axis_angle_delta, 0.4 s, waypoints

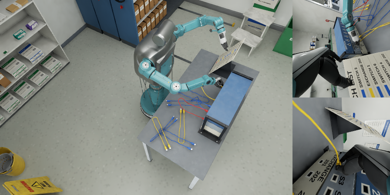R 656 99 933, 71 2 -70, -3 100 0, 0, tips 18 40 124, 16 63 125, 7 45 62. L 537 325 1182, 50 27 -82, -48 88 0, 46, tips 15 -5 124, 15 -88 126, 6 -44 74. Base. Camera 801 -1076 2526, -36 39 -85, 82 57 -9

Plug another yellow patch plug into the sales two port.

right position: 1.0 0.2 -0.1; rotation: 0.01 -0.09 -1.00 4.5; thumb: 0.1 2.8 -1.5; index: 0.5 -3.1 -1.4; middle: 0.0 0.0 0.0
left position: 0.2 0.0 -0.1; rotation: -0.15 0.99 0.08 0.1; gripper: 4.6; index: 0.0 0.1 0.0; middle: 0.0 0.0 0.0
base: 0.0 0.0 0.0
